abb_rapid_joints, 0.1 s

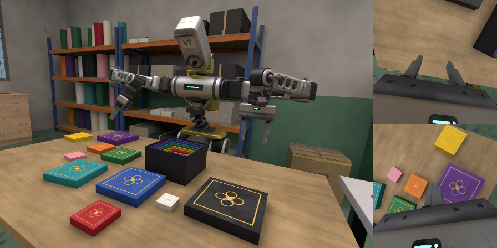R joints 107 59 -106 130 -112 100 -59, 401 -291 940, 33 -41 -85, -79 -62 0, 0. L joints 90 81 -83 115 93 -97 34, 362 370 938, 0 0 -100, 1 -100 0, 61. Torso joints 354. Base. Camera 1029 448 1097, -87 -45 -19, -47 88 5
T_ROB_R: MoveAbsJ [106.8,58.9,-106.3,129.9,-111.6,99.5,-59.3], vmax, fine, tool0;
T_ROB_R: g_MoveTo 0.0;
T_ROB_L: MoveAbsJ [90.5,81.4,-82.8,115.2,93.5,-96.8,34.3], vmax, fine, tool0;
T_ROB_L: g_MoveTo 60.6;
Set_torso [353.7];
Set_base [0.0,0.0,0.0];

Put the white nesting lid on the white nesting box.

T_ROB_R: MoveAbsJ [106.7,58.7,-106.3,129.8,-111.8,99.2,-59.8], vmax, fine, tool0;
T_ROB_R: g_MoveTo 0.3;
T_ROB_L: MoveAbsJ [90.4,81.7,-82.8,115.2,93.5,-96.8,34.2], vmax, fine, tool0;
Set_base [1.0,0.0,-0.7];
